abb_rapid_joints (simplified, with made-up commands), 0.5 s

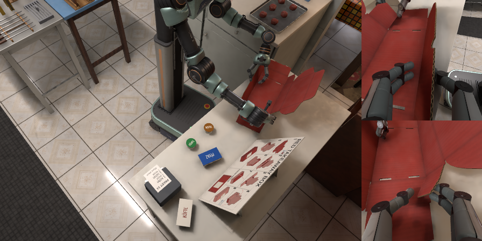R joints 28 6 53 46 -80 -11, 575 -141 878, 10 64 -76, 99 -2 11, 30, tips 0 -24 145, 12 24 147, -12 23 146. L joints -5 -3 90 43 -74 -3, 435 54 862, 21 -69 -69, -98 -16 -15, 32, tips 0 25 145, 12 -24 146, -12 -24 147. Torso joints 852. Base. Camera 587 -953 2024, -27 41 -87, 83 56 1
T_ROB_R: MoveAbsJ [28.1,5.6,53.0,45.9,-80.0,-11.2], v10, fine, tool0;
T_ROB_R: g_MoveTo 30.4;
T_ROB_R: Set_thumb [0.0,-24.0,145.1];
T_ROB_R: Set_index [11.5,24.2,146.7];
T_ROB_R: Set_middle [-11.5,22.9,146.3];
T_ROB_L: MoveAbsJ [-4.8,-3.4,89.9,42.6,-74.2,-3.2], v10, fine, tool0;
T_ROB_L: g_MoveTo 32.0;
T_ROB_L: Set_thumb [0.0,25.3,145.0];
T_ROB_L: Set_index [11.5,-23.6,146.4];
T_ROB_L: Set_middle [-11.5,-24.0,146.6];
Set_torso [852.0];
Set_base [0.0,0.0,0.0];

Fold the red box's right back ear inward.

T_ROB_R: MoveAbsJ [23.6,-1.1,61.0,39.7,-80.2,-6.0], v150, fine, tool0;
T_ROB_R: g_MoveTo 26.4;
T_ROB_R: Set_thumb [0.0,-20.7,144.3];
T_ROB_R: Set_index [11.5,20.8,145.8];
T_ROB_R: Set_middle [-11.5,20.9,145.3];
T_ROB_L: MoveAbsJ [-3.9,-3.5,87.5,42.4,-74.2,-3.2], v20, fine, tool0;
T_ROB_L: g_MoveTo 37.2;
T_ROB_L: Set_thumb [0.0,25.2,145.0];
T_ROB_L: Set_index [11.5,-23.7,146.4];
T_ROB_L: Set_middle [-11.5,-34.0,149.6];
Set_base [0.0,0.1,0.0];
